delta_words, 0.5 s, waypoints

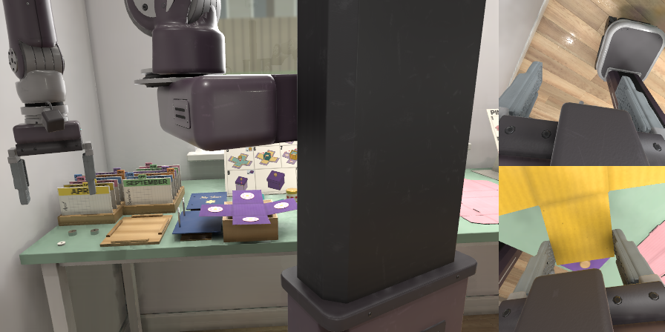R 364 242 925, 0 100 0, 70 0 71, 73. L -346 168 562, 0 100 0, 90 0 44, 94. Base. Camera 375, -1 23 97, 100 3 0

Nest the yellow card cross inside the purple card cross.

R left 190 up 1 near 61 ccw 32 close 4 L down 1 B500500500
